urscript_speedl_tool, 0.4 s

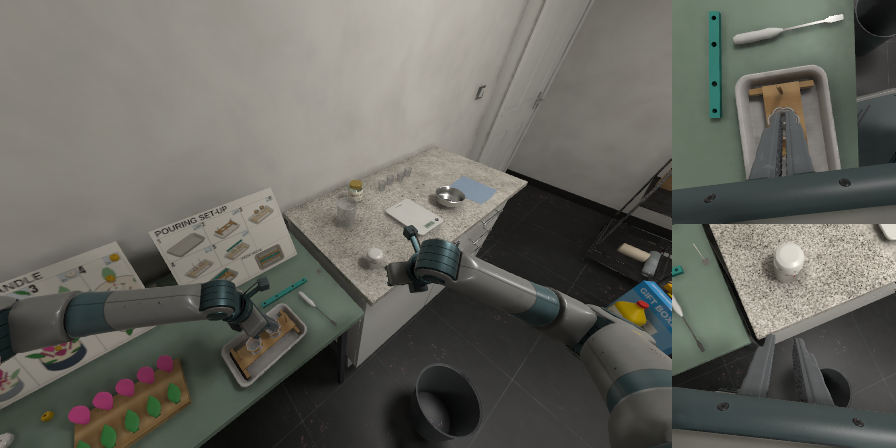R 177 589 417, -6 89 45, 99 1 12, 24. L -194 712 349, 24 94 24, 70 1 -71, 6. Base. Head -6 41. Camera 1638, 0 66 75, 100 0 0

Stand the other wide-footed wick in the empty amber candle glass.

speedl(in_tool([0.000, 0.000, 0.000, 0.00, 0.00, 0.00]), a=5) # right
rq_move(208) # right
speedl(in_tool([0.020, -0.002, -0.036, 0.00, 0.00, -0.01]), a=5) # left
rq_move(227) # left
set_base([0.000, 0.000, 0.000])
set_head([0.00, 0.00])
